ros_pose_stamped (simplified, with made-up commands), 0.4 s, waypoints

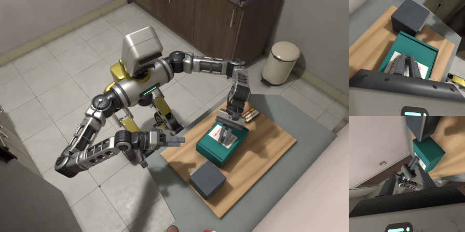R 449 -91 186, 54 81 -24, -34 -6 -94, 60. L 522 83 99, 29 -61 -74, -91 -41 -1, 12. Base. Camera 779 -350 1025, -44 32 -84, 62 78 -3
right_pose: {position: {x: 0.4491, y: -0.0907, z: 0.1863}, orientation: {x: -0.719, y: 0.323, z: -0.103, w: 0.607}}
right_gripper: {position: 0.0602}
left_pose: {position: {x: 0.5225, y: 0.0831, z: 0.0995}, orientation: {x: 0.781, y: -0.509, z: 0.308, w: 0.192}}
left_gripper: {position: 0.0118}
base: {forward: 0.0000, left: 0.0000, turn_left: 0.000}

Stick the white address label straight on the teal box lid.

right_pose: {position: {x: 0.4516, y: -0.0906, z: 0.1857}, orientation: {x: -0.718, y: 0.321, z: -0.107, w: 0.608}}
left_pose: {position: {x: 0.5237, y: 0.0837, z: 0.0936}, orientation: {x: 0.783, y: -0.508, z: 0.304, w: 0.188}}
left_gripper: {position: 0.0123}
base: {forward: 0.0004, left: 0.0000, turn_left: 0.000}
